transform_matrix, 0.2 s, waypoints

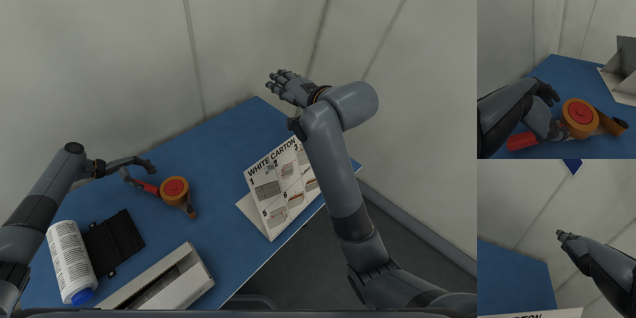R 578 -128 1163, 40 10 -91, 88 24 41, 28, tips 58 103 74, 33 143 97, 6 153 102, -22 141 101. L 536 339 886, -24 -65 -72, -94 34 0, 54, tips 17 -11 123, 27 -82 125, 6 -82 124, -16 -82 121. Base. Head 0 52. Camera 125 0 1517, 62 0 -78, 0 -100 0
right matrix: -0.260 0.881 0.395 0.578 0.966 0.241 0.098 -0.128 -0.009 0.407 -0.913 1.163; gripper: 0.028; thumb: 0.058 0.103 0.074; index: 0.033 0.143 0.097; middle: 0.006 0.153 0.102; ring: -0.022 0.141 0.101
left matrix: -0.240 -0.942 -0.235 0.536 -0.682 0.336 -0.650 0.339 0.691 0.005 -0.723 0.886; gripper: 0.054; thumb: 0.017 -0.011 0.123; index: 0.027 -0.082 0.125; middle: 0.006 -0.082 0.124; ring: -0.016 -0.082 0.121
base: 0.000 0.000 0.000
head: 0.001 0.902

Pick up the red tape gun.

right matrix: -0.260 0.881 0.395 0.579 0.966 0.241 0.098 -0.128 -0.009 0.406 -0.914 1.162; gripper: 0.027; index: 0.034 0.142 0.097; middle: 0.006 0.153 0.101; ring: -0.022 0.145 0.096
left matrix: -0.239 -0.942 -0.235 0.536 -0.682 0.336 -0.650 0.339 0.691 0.005 -0.723 0.883; thumb: 0.016 -0.011 0.124
head: 0.001 0.904
